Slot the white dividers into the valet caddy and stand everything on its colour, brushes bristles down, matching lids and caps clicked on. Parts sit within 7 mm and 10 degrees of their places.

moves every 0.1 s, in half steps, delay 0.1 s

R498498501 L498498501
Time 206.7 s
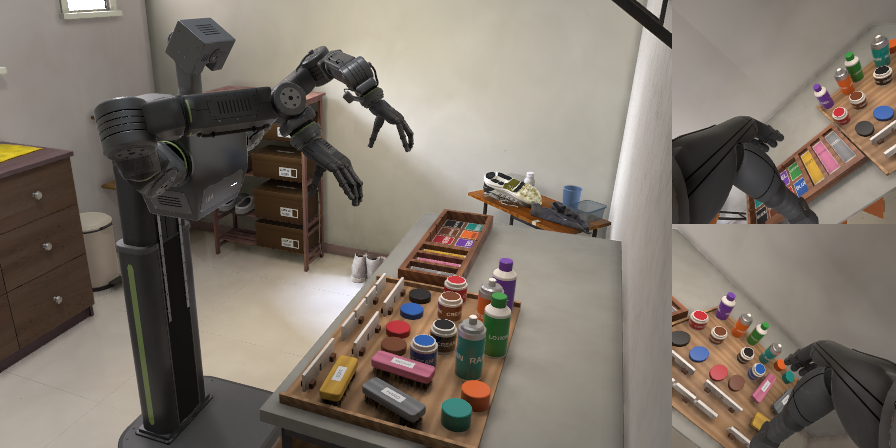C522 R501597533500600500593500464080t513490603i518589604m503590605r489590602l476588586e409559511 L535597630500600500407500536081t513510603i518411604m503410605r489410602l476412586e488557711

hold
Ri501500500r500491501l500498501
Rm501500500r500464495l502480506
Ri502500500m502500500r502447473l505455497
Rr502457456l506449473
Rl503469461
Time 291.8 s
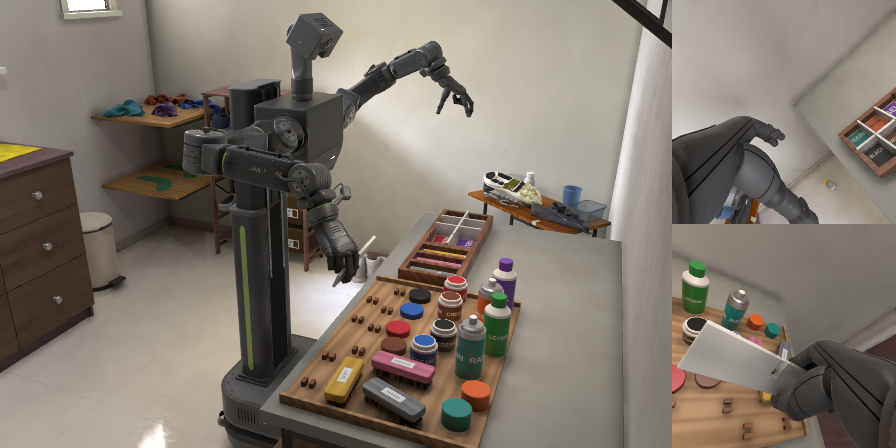C522 R508634520506599510552505415000t512532603i519543604m504545604r491536546l482535543e429587575 L595597734500600500408500539081t513511603i520411604m505410605r491467555l482467550e540580806

R589494617521508488500 L502514471477490513500t500488501i500513500m500512500e513508494
R590494617521508488500 L504522452465484519500t500488500i500511500m500512500e518512491
R589494617521508488500 L507530439454480524500t500488500i500512500m500512500e520516491
R591494618521508488500 L507534430448476527500t500488500i500512500m500512500e522518490
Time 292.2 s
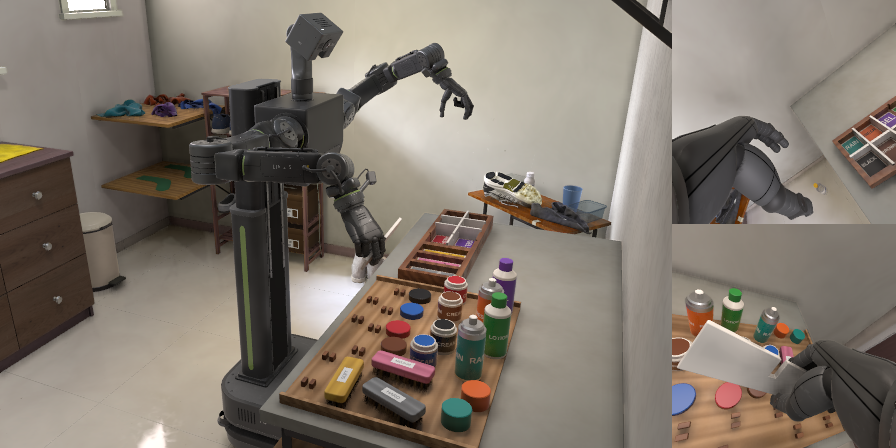C522 R525633541514597522547513413000t512532603i519543604m504545604r491536546l482535543e435595572 L596599728493599487406498534056t513496605i520428605m505426605r491467555l482467550e542581804

R589494617521510488500 L507536426445476528500t500488500i500512500m500512500e517518494
R589494617521510488500e577560486 L504536425443476529500t500489500i500505500m500512500e515512491
R589494617521510488500e583546488 L504536425443476529500t500491500i500505500m500505500
R589494617521508488500e586530490 L504538425443474529500t500497500m500504500
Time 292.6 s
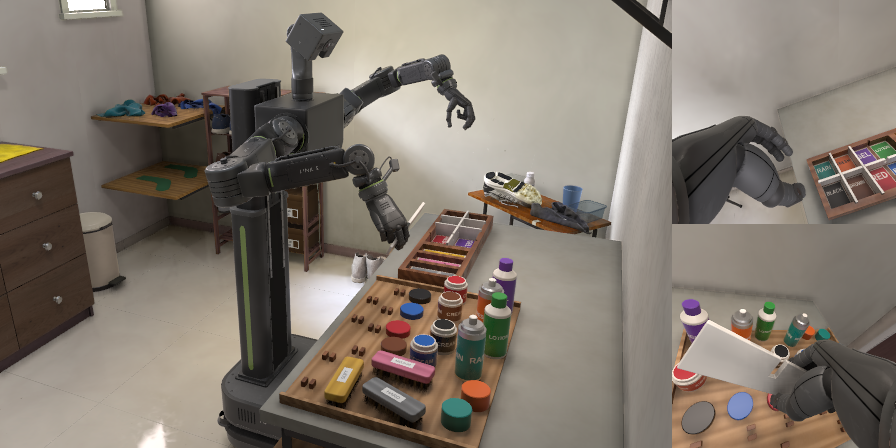C522 R538632558521593530544519412000t512532603i519543604m504545604r491536546l482535543e443604570 L597604717483591462403492524031t513483605i520440605m505439605r491467555l482467550e545583803

R589494619521508488500e587516492 L504538425443474529500t500501500i500501500m500501500
R589494617521508488500e590504495 L504540423443474529500t501492498i500505499m500506498r500500499l500500499
R589494619520508486500e592496498 L504540423443476529500t500498500i500501500m500501500r501500500l500500499e525518484
R589494617520508486500e597486503 L503540421443476529500t500493498i500504499m500503499
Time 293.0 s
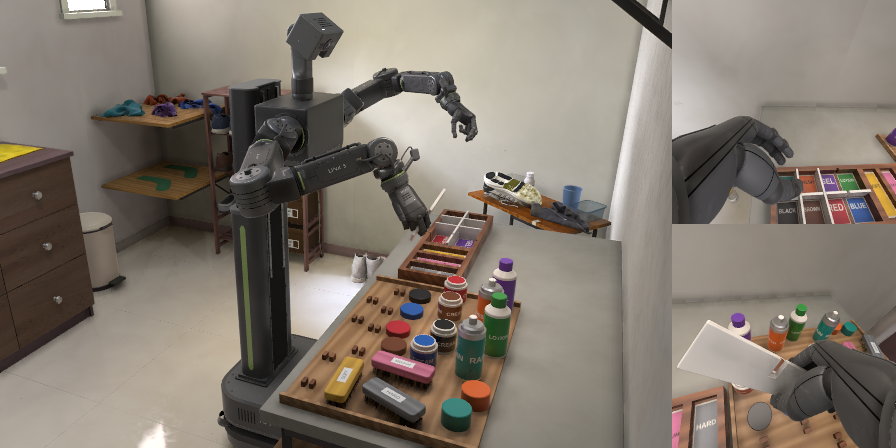C522 R552632577528587539541526413000t512532603i519543604m504545604r491536546l482535543e457607568 L598610704477571434403482514023t513479604i520443605m505443605r491467555l482467550e547584802

R589494617521510488500e598478507 L503540421443474529500t499502501i500498501m500498501r500500501l500500501
R589494617521510488500e598474511 L503540421443474529500i500498500
R588494616521510488500 L500542420443474529500
R588494616519508489500 L498542417443476529500
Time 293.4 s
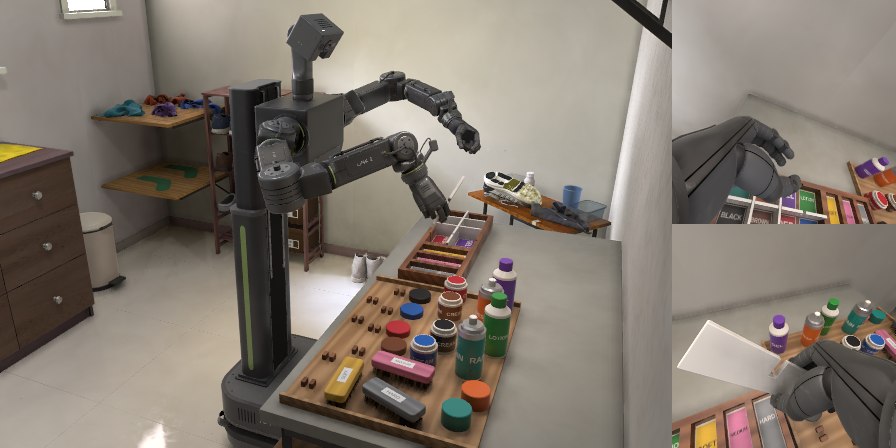C522 R569631598537580548538534414000t512532603i519543604m504545604r491536546l482535543e477604570 L599616689480540410405468507021t512477605i520444605m505444605r492467556l482467550e554587797

R583496611519508489500e597452527 L496540420445480528500
R575496602517508490500t503510497m500493496 L494536427450482526500
R566494588515508491500 L494530436456484523500
R562496585515508491500e576488535 L495524443457482522500
